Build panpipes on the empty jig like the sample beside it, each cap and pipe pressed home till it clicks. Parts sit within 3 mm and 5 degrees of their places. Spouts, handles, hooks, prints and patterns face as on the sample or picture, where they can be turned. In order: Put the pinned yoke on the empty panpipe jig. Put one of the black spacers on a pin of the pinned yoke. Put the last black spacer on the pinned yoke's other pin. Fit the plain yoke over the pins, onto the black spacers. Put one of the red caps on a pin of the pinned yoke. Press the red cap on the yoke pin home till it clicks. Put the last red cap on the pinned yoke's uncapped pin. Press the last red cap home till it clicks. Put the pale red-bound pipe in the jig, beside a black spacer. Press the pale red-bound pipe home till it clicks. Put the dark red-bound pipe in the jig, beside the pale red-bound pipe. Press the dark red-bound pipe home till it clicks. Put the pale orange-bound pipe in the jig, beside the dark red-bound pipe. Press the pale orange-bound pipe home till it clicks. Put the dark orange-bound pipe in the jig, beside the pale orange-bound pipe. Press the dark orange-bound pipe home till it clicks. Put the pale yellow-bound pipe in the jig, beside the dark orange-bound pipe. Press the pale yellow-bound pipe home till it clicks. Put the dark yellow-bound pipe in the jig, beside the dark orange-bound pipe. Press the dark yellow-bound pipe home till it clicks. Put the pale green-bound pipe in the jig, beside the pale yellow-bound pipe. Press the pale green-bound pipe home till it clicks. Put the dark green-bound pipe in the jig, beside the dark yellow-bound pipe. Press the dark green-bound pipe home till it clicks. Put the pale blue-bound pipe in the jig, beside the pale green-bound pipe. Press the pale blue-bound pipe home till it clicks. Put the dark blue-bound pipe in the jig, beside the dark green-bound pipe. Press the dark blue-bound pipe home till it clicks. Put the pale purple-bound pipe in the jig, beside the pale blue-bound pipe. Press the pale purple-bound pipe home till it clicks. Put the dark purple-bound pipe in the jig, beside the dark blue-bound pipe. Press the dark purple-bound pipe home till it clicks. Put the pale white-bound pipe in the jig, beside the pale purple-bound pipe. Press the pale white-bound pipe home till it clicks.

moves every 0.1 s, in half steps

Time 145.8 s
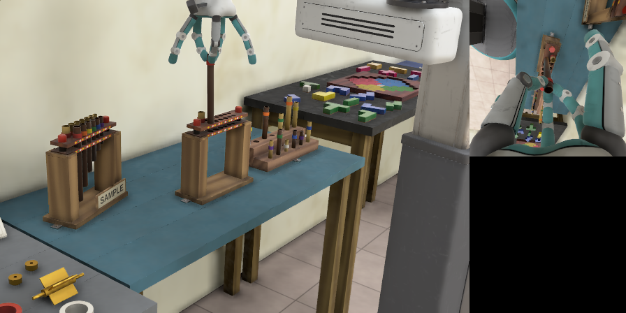C520 R492573597500600500480500598011t500487645i589471645m508511646r493511645l411471645e544429564

R504526499
R504552499
R507580497
R507594497
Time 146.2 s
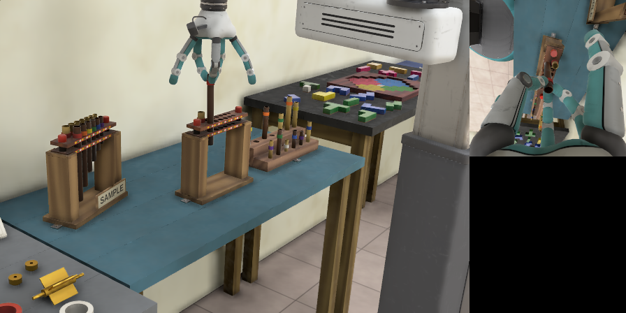C520 R492584596500600500480500598011t500487645i589471645m508511646r493511645l411471645e538435568

R506588499
R506570499
R507548497
R505530497t500507496m495493495r504495497
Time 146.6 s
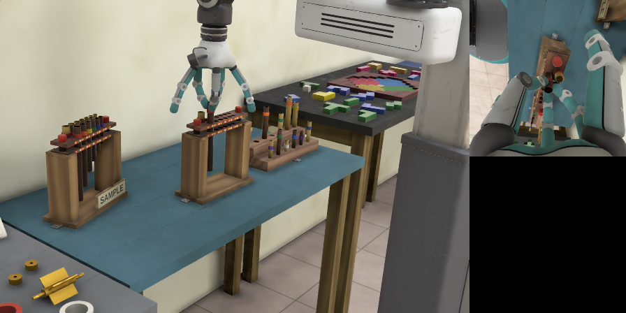C520 R493600596500600500480500598011t500487645i589471645m508511646r493511645l411471645e529445573

R502514498t500501499m499499499r501499499
R502504500t500499500m500501500r500501500
Rm500501500r500501500
Rt500500499m501501500r500501500
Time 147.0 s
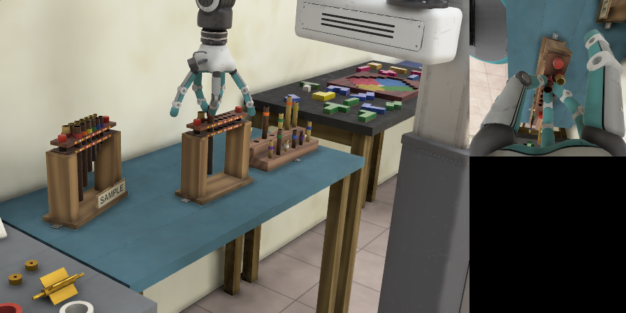C520 R493602596500600500480500598014t500485646i589471645m509512646r492512646l411471645e528446574

Rt500500499m501501500r499501500
Rt500499500m502502500r499502500
Rt500499500
Rr499501500
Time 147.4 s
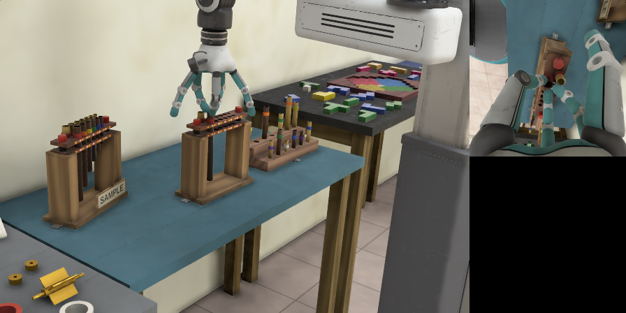C520 R493602596500600500480500598017t500484646i589471645m510514646r491514646l411471645e528447574

hold
R502496500t500498500m502502500r499501500
R500490508t500494500i509497495m504505500r497504500l491497495
R499484520502500500500t500490501i515495492m506508501r494507501l484495491
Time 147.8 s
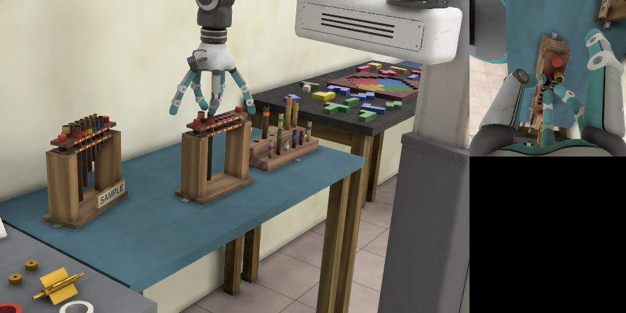C520 R493601598500600500479500598023t500481646i592470644m512517646r489515646l408470643e529446574

R496488534t500488501i516495491m507509501r492510501l484495491
R495494540t500489501i513496491m506508501r493509501l487496491
R496502528l490496492
R500506510i506498495l493497493
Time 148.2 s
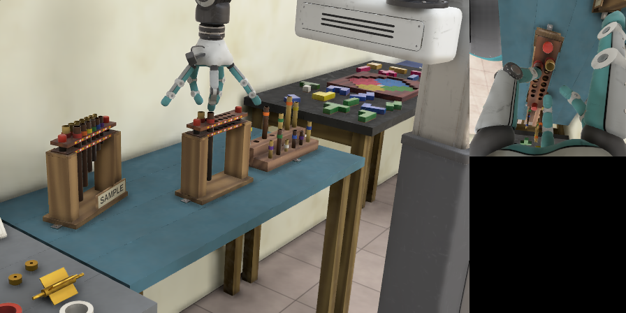C520 R491601604500600500480500598046t500469647i607465634m519525647r482525647l391465633e530447577

R502508500i506498495l495498495
R502512498
R502518498
R502524498l498499498
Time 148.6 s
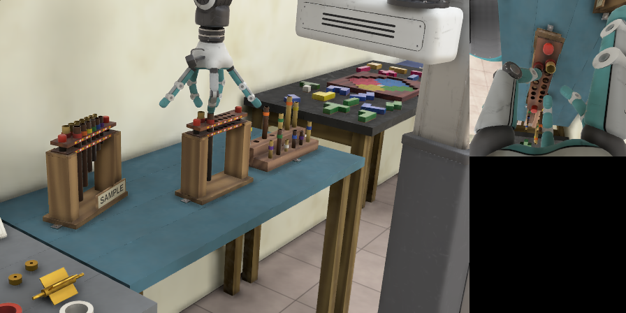C520 R491602604500600500479500598046t500471645i611464631m519526647r481526647l392465633e529449578

R502522498i502499498l498499498
Rt500496503
Rt500494504
Ri501500499
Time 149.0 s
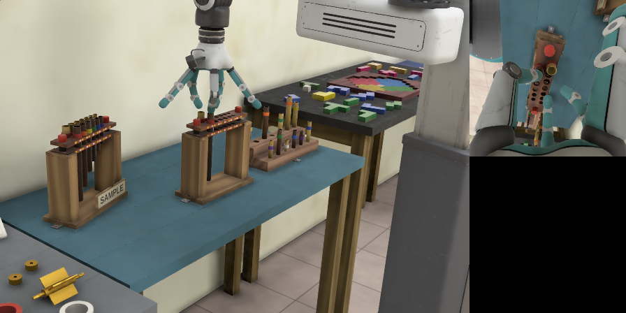C520 R492603603500600498479502598045t500472644i612463630m519526647r481526647l392464634e529449578

R503514505t500492505
R503498505t500491505
R505476507t500495504m498498500r501498500l495499495
R513446517504500501500t500502501m496495500r504495500
